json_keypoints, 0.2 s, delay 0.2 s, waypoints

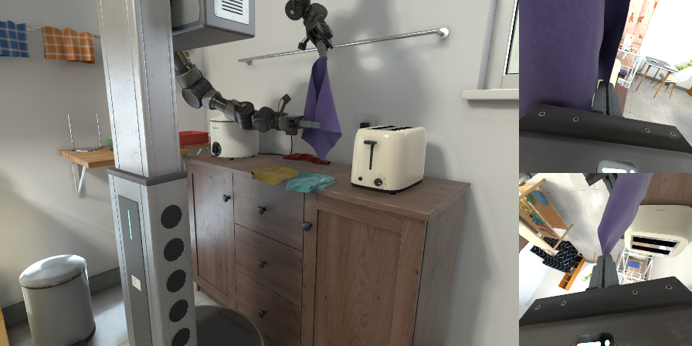R 471 -188 1228, -46 -46 -76, 87 -8 -48, 2. L 418 -206 999, 22 -97 -7, -98 -22 0, 2. Base. Camera -528 -755 1080, 74 64 -23, 65 -76 -1
{"right": {"points": [526.3, -133.2, 1319.6, 461.3, -187.2, 1233.6, 480.3, -189.1, 1223.2]}, "left": {"points": [391.8, -89.4, 1007.3, 407.7, -208.6, 999.0, 429.0, -203.7, 999.1]}, "base": [0.0, 0.0, 0.000]}

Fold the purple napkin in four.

{"right": {"points": [526.2, -133.0, 1319.6, 462.0, -187.2, 1233.3, 479.4, -188.8, 1223.7]}, "left": {"points": [392.0, -89.4, 1007.0, 406.8, -208.8, 998.7, 430.5, -203.4, 998.8]}, "base": [0.0, 0.0, 0.001]}
